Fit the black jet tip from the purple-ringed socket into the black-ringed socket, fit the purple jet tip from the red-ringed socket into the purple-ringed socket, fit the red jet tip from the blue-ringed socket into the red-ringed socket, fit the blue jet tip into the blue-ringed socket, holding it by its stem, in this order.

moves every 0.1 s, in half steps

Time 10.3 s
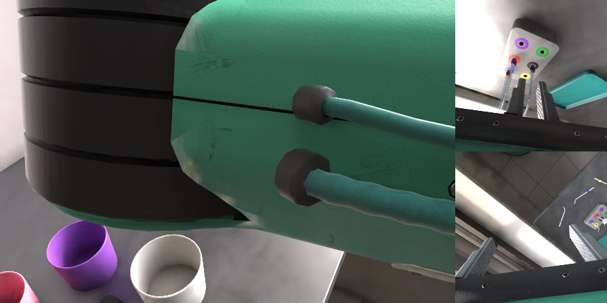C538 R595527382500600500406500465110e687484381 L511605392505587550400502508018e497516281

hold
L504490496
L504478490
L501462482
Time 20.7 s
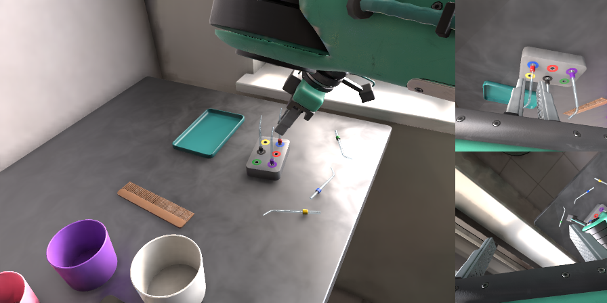C538 R595527382500600500406500465110e687484381 L522605397453587516467500406017e515515311

L502498500502500500483
L502498498
L502498498500500500500
hold
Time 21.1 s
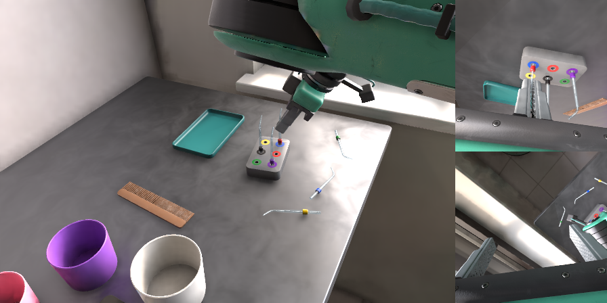C538 R595527382500600500406500465110e687484381 L522605397453587517467501406003e514515311

hold
hold
L502488498
L502480498
L502470498
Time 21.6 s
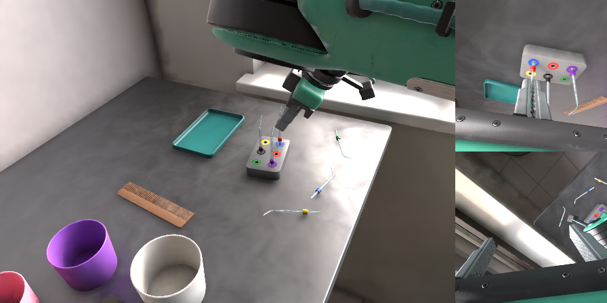C538 R595527382500600500406500465110e687485381 L522603397454587517467501406003e514514310

L502468496
L497474486
L493484474
L489492464
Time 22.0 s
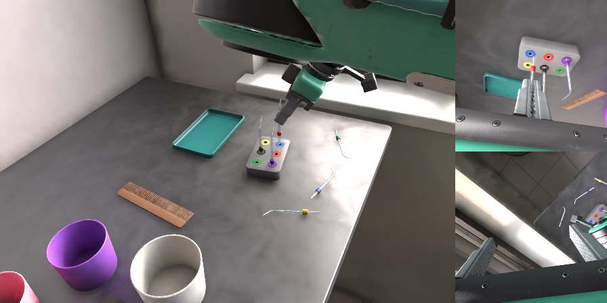C538 R595527382500600500406500465110e687484381 L521598394453587517467501406003e512512307

L489498464e485496481
L493504474e494498492
L499504486
hold
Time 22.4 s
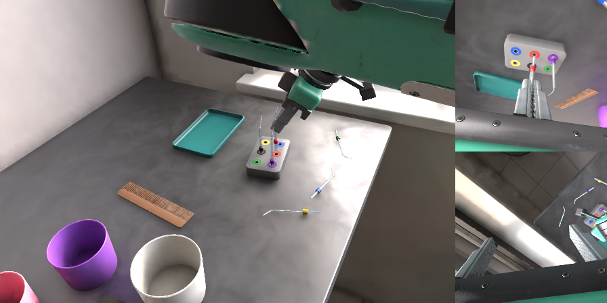C538 R595527382500600500406500465110e687484381 L519599389453587517467501406003e509511303

L502500498
hold
hold
hold
L502498500
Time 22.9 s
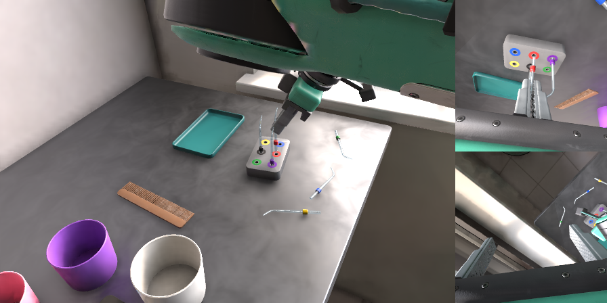C538 R595527382500600500406500465110e687484381 L519599389453587517467501406003e509511303

L502500500
L502502500
L502502498
L502502498
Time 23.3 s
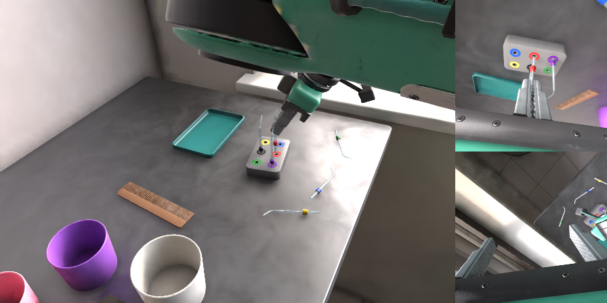C538 R595527382500600500406500465110e687484381 L519600389453587517467501406003e509511303

L504502498
L504504498
L504506498
L502510498
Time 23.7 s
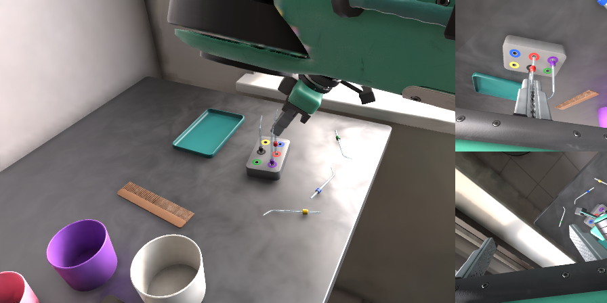C538 R595527382500600500406500465110e687484381 L519600389453586517467501405003e509512304

L502498500500500500500
hold
hold
hold
